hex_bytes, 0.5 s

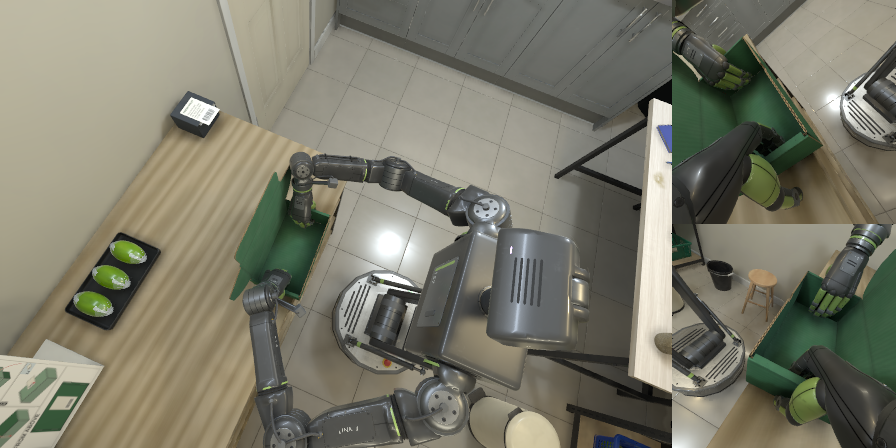R 7 1012 358, 29 95 6, -31 15 -94, 7, tips 13 33 123, 17 55 125, 4 55 125, -13 55 121, -29 54 110. L -88 1005 104, -8 96 -25, -32 -27 -91, 57, tips 15 -10 125, 21 -81 126, 4 -82 125, -12 -82 122, -27 -80 110. Base. Camera 1885, 8 94 32, 100 -9 0

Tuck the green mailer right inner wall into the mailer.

8147F982A83985B82AE187FE7E08037FB81C8017FE81C80180281E8027FC8278018017ED7C598B86D756C608007368017FF8B58008008AB8028008AC801800898805800800800
